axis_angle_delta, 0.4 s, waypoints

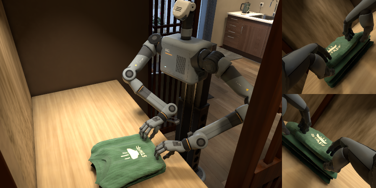R 429 103 77, 52 -2 -86, 86 -3 52, 35, tips 17 21 124, 26 72 125, 6 72 125, -15 73 121. L 463 254 78, 42 -31 -85, -69 50 -52, 34, tips 16 -21 123, 26 -72 124, 6 -72 125, -15 -72 121. Base. Camera 1056 838 935, -54 -68 -50, -78 62 -1

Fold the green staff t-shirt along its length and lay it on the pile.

right position: -1.2 0.1 0.6; rotation: 0.10 0.99 -0.01 2.2; gripper: 4.4; thumb: 0.0 -0.4 0.0; index: 0.0 0.4 0.0; middle: 0.0 0.4 0.0; ring: 0.0 0.4 0.0
left position: -1.1 0.5 0.5; rotation: 0.62 0.79 -0.01 2.3; gripper: 4.4; thumb: 0.0 0.5 0.0; index: 0.0 -0.5 0.0; middle: 0.0 -0.5 0.0; ring: 0.0 -0.5 0.0
base: 0.0 0.0 0.0
